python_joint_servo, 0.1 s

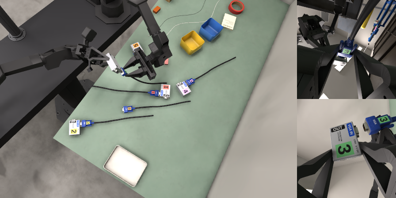R joints 73 44 63 -119 61 48, 402 115 302, 90 34 26, 12 38 -92, 49. L joints 16 38 82 93 97 -119, 457 142 233, -36 -93 11, 93 -37 -1, 30. Camera 732 -132 992, -16 30 -94, 78 63 7
right.servo_j([1.274, 0.769, 1.092, -2.076, 1.058, 0.837])
right.gripper.move(0.049)
left.servo_j([0.288, 0.660, 1.435, 1.625, 1.701, -2.076])
left.gripper.move(0.030)

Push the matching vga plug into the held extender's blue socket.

right.gripper.move(0.039)
left.servo_j([0.290, 0.658, 1.438, 1.636, 1.701, -2.069])
left.gripper.move(0.020)
